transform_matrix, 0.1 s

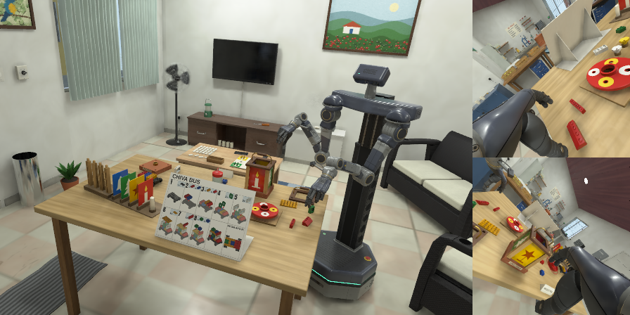R 349 -367 241, 46 -14 -88, 87 27 41, 80, tips 15 -1 124, 24 95 126, 6 95 125, -10 40 66, -21 39 60. L 637 122 121, 18 0 -98, -97 -19 -18, 86, tips 15 4 124, 24 -97 126, 6 -97 126, -10 -40 66, -21 -39 60. Base. Camera 1892 931 906, -62 -69 -37, -76 65 6
right matrix: -0.181 0.871 0.456 0.349 0.952 0.271 -0.141 -0.367 -0.246 0.409 -0.879 0.241; gripper: 0.080; thumb: 0.015 -0.001 0.124; index: 0.024 0.095 0.126; middle: 0.006 0.095 0.125; ring: -0.010 0.040 0.066; little: -0.021 0.039 0.060
left matrix: 0.183 -0.966 0.182 0.637 -0.982 -0.187 -0.005 0.122 0.039 -0.178 -0.983 0.121; gripper: 0.086; thumb: 0.015 0.004 0.124; index: 0.024 -0.097 0.126; middle: 0.006 -0.097 0.126; ring: -0.010 -0.040 0.066; little: -0.021 -0.039 0.060
base: 0.000 0.000 0.000

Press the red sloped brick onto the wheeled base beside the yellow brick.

right matrix: -0.181 0.871 0.457 0.349 0.952 0.271 -0.140 -0.366 -0.246 0.410 -0.878 0.241; index: 0.023 0.095 0.126; ring: -0.010 0.040 0.065
left matrix: 0.230 -0.972 0.058 0.646 -0.973 -0.230 0.000 0.116 0.013 -0.056 -0.998 0.082; middle: 0.006 -0.097 0.125; little: -0.021 -0.039 0.059
